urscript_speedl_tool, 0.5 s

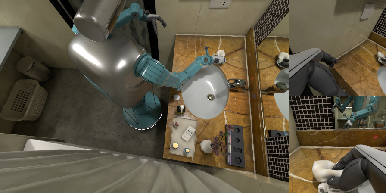R 441 1048 673, 34 71 62, 92 -10 -39, 10, tips 17 29 125, 21 52 126, 5 56 124. L 2 849 820, 48 70 -53, -54 -25 -81, 96, tips 15 12 123, 21 -106 124, 4 -106 125. Base. Camera 1880, -13 93 34, 99 13 0

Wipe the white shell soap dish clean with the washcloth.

speedl(in_tool([-0.008, 0.023, -0.006, 0.00, 0.00, 0.00]), a=5) # right
rq_move(255) # right
set_thumb([0.000, 0.000, 0.000]) # right
set_index([0.000, 0.000, 0.000]) # right
set_middle([0.000, 0.000, 0.000]) # right
speedl(in_tool([0.000, 0.000, 0.000, 0.00, 0.00, 0.00]), a=5) # left
rq_move(0) # left
set_thumb([0.000, 0.000, 0.000]) # left
set_index([0.000, 0.000, 0.000]) # left
set_middle([0.000, 0.000, 0.000]) # left
set_base([0.000, 0.000, 0.000])
